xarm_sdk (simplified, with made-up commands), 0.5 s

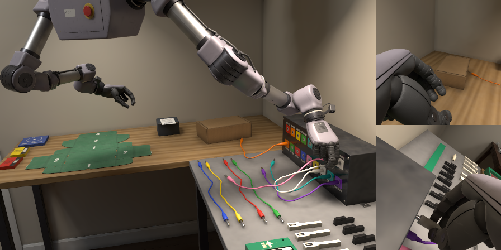R 191 -738 136, 4 -5 -100, -78 -62 0, 6, tips 15 39 123, 22 60 125, 5 58 124, -12 43 56, -28 40 50. L 258 131 253, 11 -66 -75, -97 8 -21, 22, tips 15 -28 124, 22 -65 125, 5 -66 125, -11 -40 66, -27 -38 59. Base. Camera -892 -890 596, 81 51 -29, 51 -86 -6
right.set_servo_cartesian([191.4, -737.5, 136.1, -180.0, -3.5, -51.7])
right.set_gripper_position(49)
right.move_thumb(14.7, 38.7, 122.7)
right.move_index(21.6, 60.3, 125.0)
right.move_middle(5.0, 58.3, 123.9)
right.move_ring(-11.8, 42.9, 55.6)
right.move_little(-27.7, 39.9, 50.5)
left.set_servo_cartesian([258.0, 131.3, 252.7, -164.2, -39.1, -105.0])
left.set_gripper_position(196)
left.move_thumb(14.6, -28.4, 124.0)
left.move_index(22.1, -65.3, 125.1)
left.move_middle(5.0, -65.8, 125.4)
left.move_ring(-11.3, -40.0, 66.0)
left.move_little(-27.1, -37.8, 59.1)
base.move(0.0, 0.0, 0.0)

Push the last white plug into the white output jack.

right.set_servo_cartesian([191.5, -737.5, 135.1, -179.9, -3.6, -51.5])
right.set_gripper_position(75)
right.move_thumb(14.7, 37.7, 122.7)
right.move_index(21.7, 62.4, 125.0)
right.move_middle(5.0, 59.4, 123.9)
right.move_ring(-11.6, 42.7, 55.7)
right.move_little(-27.4, 39.6, 50.7)
left.set_servo_cartesian([258.2, 131.0, 252.7, -164.2, -39.1, -105.0])
left.set_gripper_position(198)
left.move_thumb(14.4, -28.5, 124.7)
left.move_index(22.0, -65.3, 125.1)
left.move_middle(5.0, -66.5, 124.5)
left.move_ring(-11.3, -40.0, 66.1)
left.move_little(-27.2, -38.1, 58.6)
base.move(0.0, -0.1, 0.0)
